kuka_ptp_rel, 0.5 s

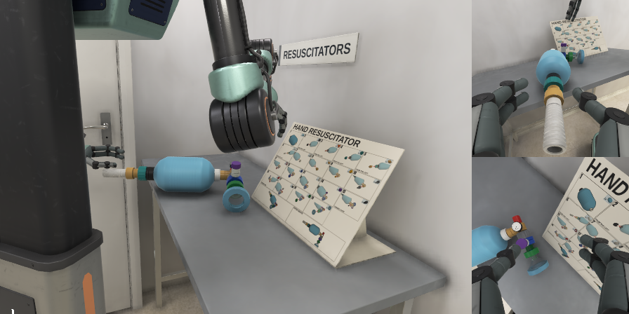R joints -14 16 135 12 -92 101, 422 -270 256, 48 0 -88, 0 -100 0, 88, tips 0 -54 146, 12 52 146, -12 52 147. L joints -15 25 68 121 -75 -45, 354 227 113, 40 -90 -14, -91 -38 -19, 65, tips 0 42 145, 12 -41 146, -12 -41 146. Torso joints 937. Base. Camera -443 -467 396, 92 30 -25, 32 -95 4

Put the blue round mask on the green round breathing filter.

R: PTP_REL {A1 0.10, A2 0.04, A3 -0.10, A4 0.06, A5 -0.02, A6 0.01}
R: GRIP(88.7)
L: PTP_REL {A1 -9.77, A2 10.44, A3 16.56, A4 9.62, A5 7.44, A6 4.95}
L: GRIP(65.9)
